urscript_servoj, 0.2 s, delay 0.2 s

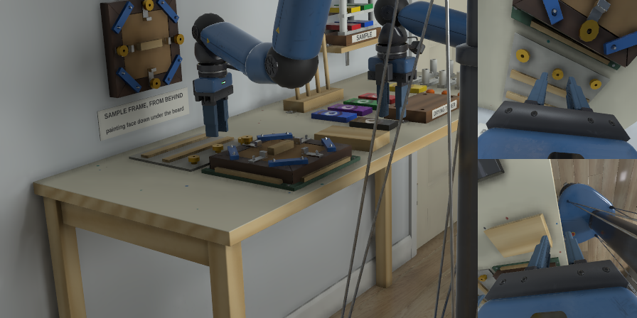R joints -26 -28 135 0 -107 -74, 239 -140 85, 0 0 -100, -99 -17 0, 32. L joints -10 15 88 0 -103 34, 519 137 61, 0 0 -100, -40 92 0, 38. Torso joints 726. Base. Camera -863 1221 500, 74 -61 -28, -65 -76 -6
servoj([-0.4470, -0.4912, 2.3519, -0.0019, -1.8613, -1.2939]) # right
rq_move(168) # right
servoj([-0.1770, 0.2599, 1.5373, 0.0024, -1.8000, 0.5850]) # left
rq_move(151) # left
set_torso([0.726])
set_base([0.000, 0.000, 0.0000])

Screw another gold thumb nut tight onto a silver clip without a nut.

servoj([-0.1751, 0.2539, 1.4533, 0.0022, -1.7093, 0.5824]) # left
